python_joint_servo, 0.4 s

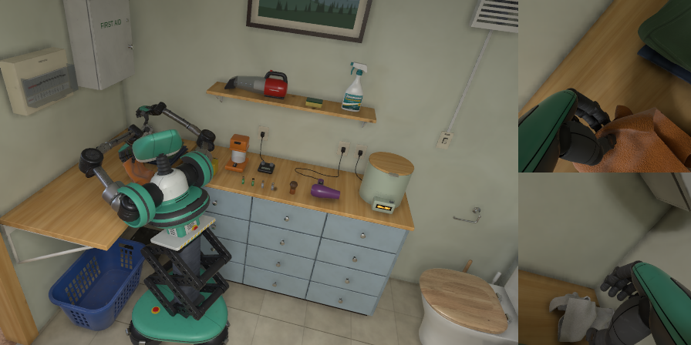R joints 112 63 -72 83 61 -58 30, 711 -401 1070, 43 -5 -90, 90 -12 43, 56, tips 15 11 124, 21 82 125, 4 82 125, -13 83 121, -28 85 110. L joints 130 2 -93 84 88 -90 89, 495 -127 965, -20 -2 -98, -97 -13 20, 5, tips 18 -40 123, 22 -61 126, 4 -60 126, -13 -53 122, -28 -55 109. Torso joints 138. Base. Camera -946 987 2011, 41 -75 -52, -84 -53 10
right.servo_j([1.953, 1.108, -1.254, 1.454, 1.067, -1.011, 0.527])
right.gripper.move(0.056)
right.move_thumb(0.015, 0.011, 0.124)
right.move_index(0.021, 0.082, 0.125)
right.move_middle(0.004, 0.082, 0.125)
right.move_ring(-0.013, 0.083, 0.121)
right.move_little(-0.028, 0.085, 0.110)
left.servo_j([2.263, 0.030, -1.618, 1.462, 1.543, -1.577, 1.548])
left.gripper.move(0.005)
left.move_thumb(0.018, -0.040, 0.123)
left.move_index(0.022, -0.061, 0.126)
left.move_middle(0.004, -0.060, 0.126)
left.move_ring(-0.013, -0.053, 0.122)
left.move_little(-0.028, -0.055, 0.109)
torso.move(0.138)
base.move(0.000, 0.000, 0.000)

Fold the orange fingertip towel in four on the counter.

right.servo_j([1.939, 1.095, -1.264, 1.442, 1.029, -0.987, 0.561])
right.move_index(0.021, 0.083, 0.125)
left.servo_j([2.243, 0.031, -1.629, 1.445, 1.535, -1.561, 1.532])
left.gripper.move(0.000)
left.move_thumb(0.018, -0.065, 0.111)
left.move_index(0.020, -0.043, 0.119)
left.move_middle(0.004, -0.050, 0.121)
